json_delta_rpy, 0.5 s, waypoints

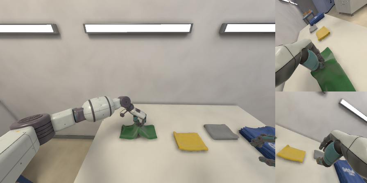R 396 -555 1082, 44 6 -90, 89 -17 43, 37, tips 21 30 153, 30 87 155, 6 87 155. L 691 -20 911, 1 -3 -100, 1 100 -3, 0, tips 22 -44 154, 29 -64 155, 9 -63 156. Base. Head 0 30. Camera 173 0 1524, 87 0 -50, 0 -100 0

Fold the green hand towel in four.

{"right": {"position": {"x": -0.4, "y": 0.0, "z": -0.4}, "thumb": {"thumb_x": 0.1, "thumb_y": 0.4, "thumb_z": 0.0}, "index": {"index_x": 0.0, "index_y": -0.6, "index_z": 0.0}, "middle": {"middle_x": 0.0, "middle_y": 0.1, "middle_z": 0.0}}, "left": {"position": {"x": 1.8, "y": -3.6, "z": 68.0}, "rotation": {"roll": -0.8, "pitch": -0.2, "yaw": 1.8}, "thumb": {"thumb_x": 4.0, "thumb_y": -37.9, "thumb_z": -16.7}, "index": {"index_x": 0.0, "index_y": 22.9, "index_z": -11.1}, "middle": {"middle_x": -2.1, "middle_y": 14.4, "middle_z": -7.9}}, "base": {"forward": 0.0, "left": 0.1, "turn_left": 0.0}, "head": {"pan": 0.0, "tilt": 0.1}}
